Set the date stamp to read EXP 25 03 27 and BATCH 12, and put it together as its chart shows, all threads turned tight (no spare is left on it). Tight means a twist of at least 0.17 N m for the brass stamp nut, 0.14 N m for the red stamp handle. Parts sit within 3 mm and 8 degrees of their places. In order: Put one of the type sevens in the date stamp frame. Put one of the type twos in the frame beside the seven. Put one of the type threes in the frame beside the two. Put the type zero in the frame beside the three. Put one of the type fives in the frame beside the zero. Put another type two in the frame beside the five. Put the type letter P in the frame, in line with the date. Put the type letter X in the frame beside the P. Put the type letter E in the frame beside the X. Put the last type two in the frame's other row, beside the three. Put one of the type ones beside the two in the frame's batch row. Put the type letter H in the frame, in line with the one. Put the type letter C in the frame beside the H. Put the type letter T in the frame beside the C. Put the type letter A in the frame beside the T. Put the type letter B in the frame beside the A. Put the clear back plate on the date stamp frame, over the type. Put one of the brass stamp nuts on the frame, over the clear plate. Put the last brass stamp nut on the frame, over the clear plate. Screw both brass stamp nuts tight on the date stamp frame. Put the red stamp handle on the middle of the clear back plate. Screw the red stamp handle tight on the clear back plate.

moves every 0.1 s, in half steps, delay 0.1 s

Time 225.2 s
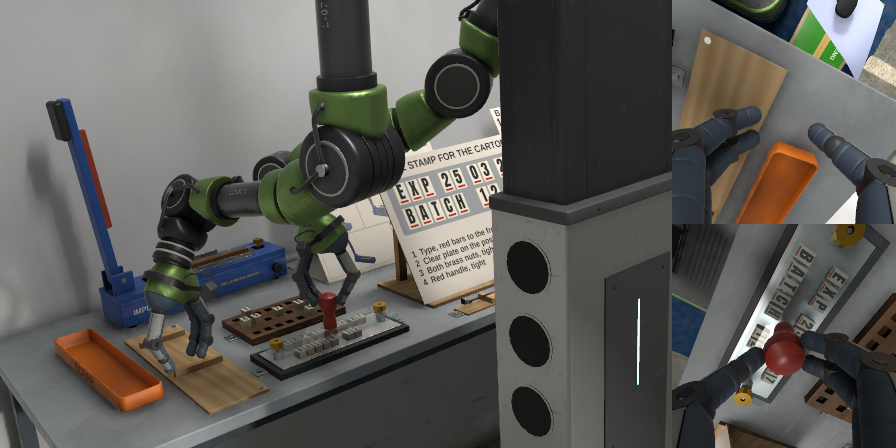C516 R486628582499600501410499543029t500476645i512522646m488522646e547539569 L430629533501600500443500418040t500529646i512473646m488472647e502551493

R502502496497660500500
R500502497496660501500
R500502497497662502500
R499502498497662502500
R499502498497662502500
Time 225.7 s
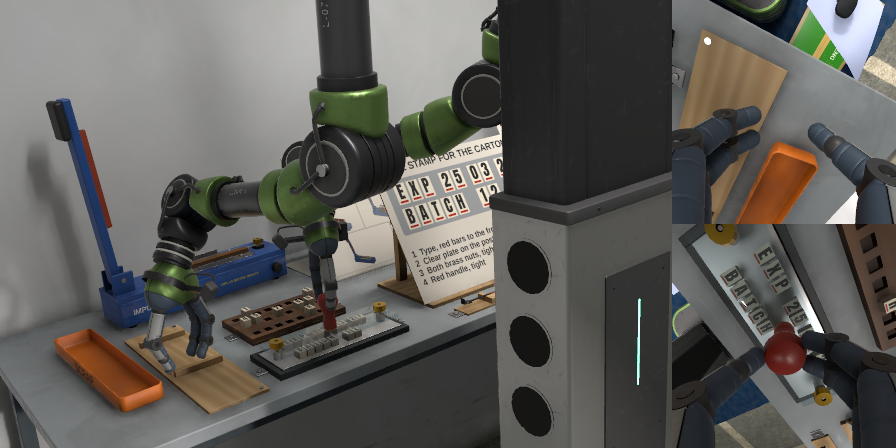C516 R485628582501600501491499600029t500476645i512523646m488522646e560544570 L430629533501600500443500418040t500529646i512473646m488472647e502551493

R499502498498662504500
R500502500500662503500
R500502500500656503500
R500502500501646504500
R501502502501632504500
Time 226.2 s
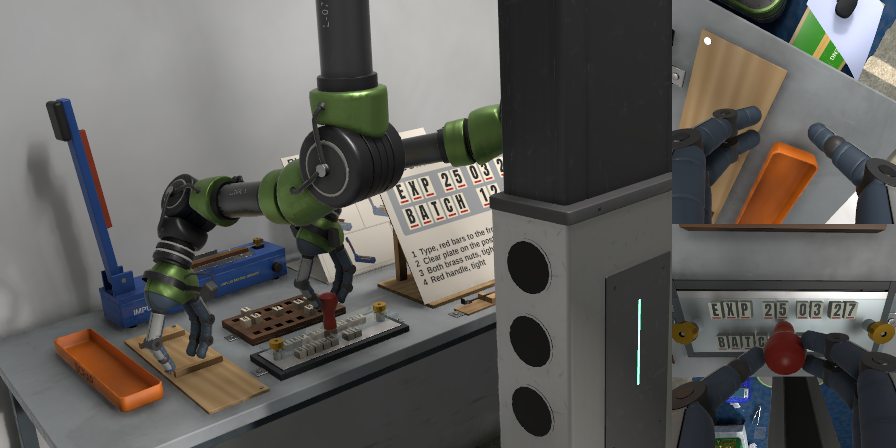C516 R485628581502600500582498557029t500476645i512523646m488522646e576549563 L430629533501600500443500418040t500529646i512473646m488472647e502551493

R500502500502598506500
R500502500502560506500
hold
hold
hold
